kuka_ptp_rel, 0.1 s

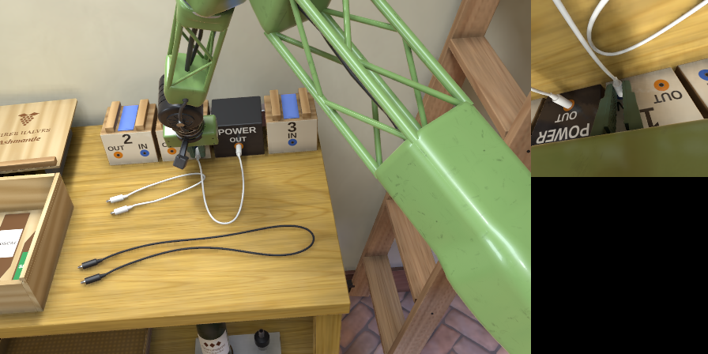R joints 4 56 94 123 -17 -91, 1002 -121 877, 32 -26 -91, 64 77 0, 11. Torso joints 750. Base. Camera 141 390 1697, 57 -47 -68, -67 -74 -5

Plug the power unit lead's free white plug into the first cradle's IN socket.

GRIP(24.6)
